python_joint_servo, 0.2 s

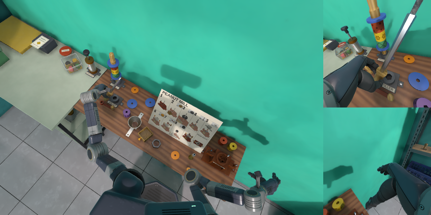R joints -34 60 55 128 -43 -89 8, 472 -338 263, 58 10 -81, 43 -88 19, 96, tips 15 -12 123, 21 106 124, 4 106 125, -13 107 122, -28 104 102. L joints 76 63 -35 56 50 -73 7, 476 671 124, 23 -26 -94, -71 -70 2, 23, tips 15 -28 124, 23 -67 125, 7 -66 125, -11 -43 56, -22 -42 51. Torso joints 529. Base. Camera 78 141 1245, 41 14 -90, 50 -86 9
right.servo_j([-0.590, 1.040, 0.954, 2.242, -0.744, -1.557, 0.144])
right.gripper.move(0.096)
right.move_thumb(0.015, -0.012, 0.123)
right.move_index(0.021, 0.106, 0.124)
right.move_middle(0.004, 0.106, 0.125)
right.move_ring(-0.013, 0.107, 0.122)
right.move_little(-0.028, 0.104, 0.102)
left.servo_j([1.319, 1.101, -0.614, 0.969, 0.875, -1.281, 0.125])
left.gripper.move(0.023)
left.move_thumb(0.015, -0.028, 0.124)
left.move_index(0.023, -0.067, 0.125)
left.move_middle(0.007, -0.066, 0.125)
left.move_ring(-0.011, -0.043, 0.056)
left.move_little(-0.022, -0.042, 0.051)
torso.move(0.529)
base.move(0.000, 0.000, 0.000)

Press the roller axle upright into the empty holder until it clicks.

left.servo_j([1.305, 1.064, -0.570, 0.990, 0.873, -1.244, 0.257])
left.gripper.move(0.009)
left.move_thumb(0.017, -0.052, 0.116)
left.move_index(0.022, -0.055, 0.122)
left.move_middle(0.006, -0.054, 0.120)
left.move_little(-0.021, -0.041, 0.052)
